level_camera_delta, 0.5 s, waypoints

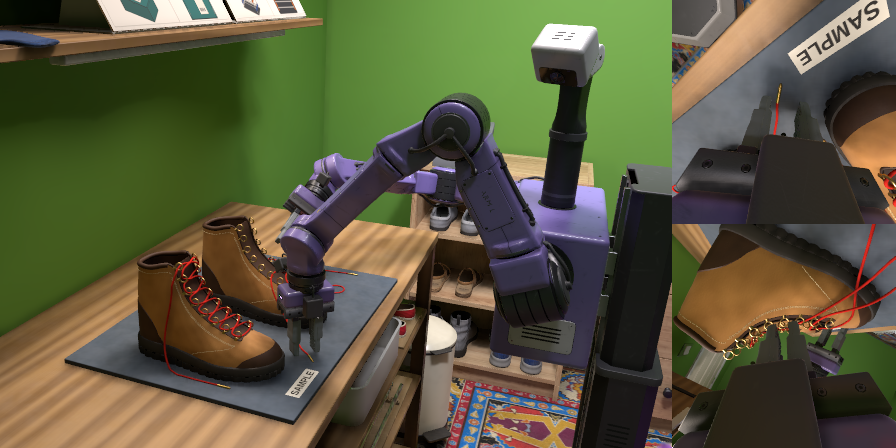R -91 525 1356, -47 55 -69, 81 58 -8, 12. L -36 636 1104, 0 100 0, -92 0 -40, 30. Base. Camera 671, 1 34 94, 100 -4 0

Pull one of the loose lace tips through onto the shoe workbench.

R500500500 L504512509500497500492 B500500500
